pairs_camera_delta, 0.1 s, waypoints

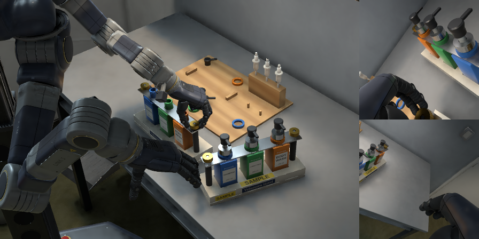R -34 126 1084, 7 77 63, 92 -29 26, 96, tips 15 -12 123, 21 106 124, 4 106 125, -13 107 122, -28 104 102. L 43 9 1605, 7 77 63, -99 11 -2, 24, tips 15 -25 124, 24 -65 126, 6 -64 125, -10 -40 66, -22 -40 59. Base. Camera 1160, -7 -77 -63

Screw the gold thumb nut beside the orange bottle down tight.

R: position x=+0 y=+1 z=+0 rotation rx=-0.1 ry=+0.8 rz=+0.3 | L: position x=-1 y=+1 z=-1 rotation rx=+2.9 ry=+29.9 rz=+24.2 grip=-18 thumb thumb_x=+2 thumb_y=-20 thumb_z=-5 index index_x=-2 index_y=+9 index_z=-3 middle middle_x=+0 middle_y=+11 middle_z=-3 ring ring_x=+0 ring_y=+0 ring_z=-3 little little_x=+1 little_y=+0 little_z=-3 | base forward=+0 left=-1 turn_left=+0.0
